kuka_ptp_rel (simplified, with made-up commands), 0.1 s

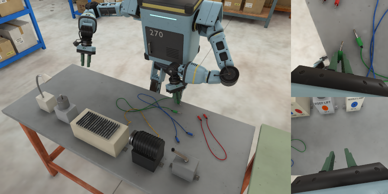R joints 44 83 -43 123 68 -65 31, 412 -400 177, 41 7 -91, 17 -99 0, 32. L joints 57 42 -88 128 36 -104 142, 288 204 24, 18 28 -94, 84 -55 0, 13. Torso joints 507. Base. Camera 1232 527 911, -65 -38 -66, -49 87 -1

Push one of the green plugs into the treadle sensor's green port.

R: PTP_REL {A1 0.02, A2 -0.11, A3 -0.01, A4 -0.08, A5 -0.02, A6 -0.08, A7 -0.03}
L: PTP_REL {A1 1.98, A2 0.64, A3 1.36, A4 1.52, A5 1.95, A6 -0.76, A7 -3.03}
L: GRIP(0.3)
